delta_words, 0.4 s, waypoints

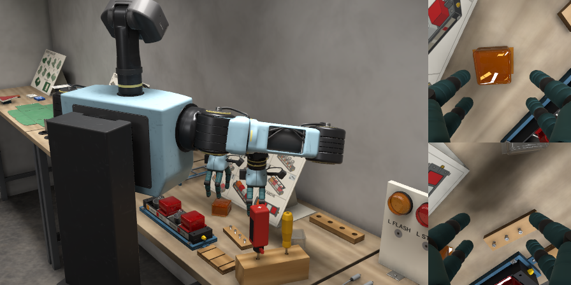R 127 700 1401, 0 100 0, -10 0 -100, 66, tips 19 -41 131, 19 41 131, -19 41 131, -19 -41 131. L 9 716 1565, -1 100 -1, -37 -1 -93, 66, tips 19 41 131, 19 -41 131, -19 -41 131, -19 41 131. Base. Camera 1666, 0 33 94, 100 1 0

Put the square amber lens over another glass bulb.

R left 1 open 1t500500500i500500500m500500500r500499500 L right 13 down 48 away 6 tipaway 1 ccw 3 tipright 1 open 1t500501500i500500500m500500500r500500500 B500500500
